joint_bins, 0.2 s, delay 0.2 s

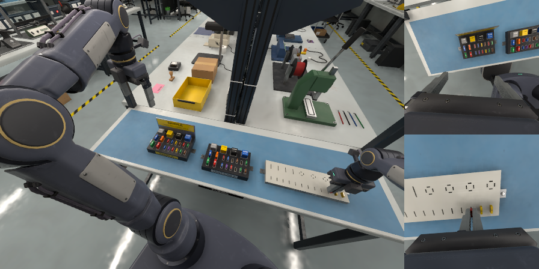R joints 25 37 27 90 -42 62 4, 507 -283 44, 0 0 -100, 27 -96 0, 4. L joints 9 -6 -14 77 -20 100 -28, 299 455 338, 0 0 -100, 0 -100 0, 110. Torso joints 479. Base. Camera 39 41 650, 56 34 -76, 52 -85 0

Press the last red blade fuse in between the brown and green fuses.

110 125 130 135 130 131 148 0 128 128 128 128 128 128 128 255 128 128 128 128
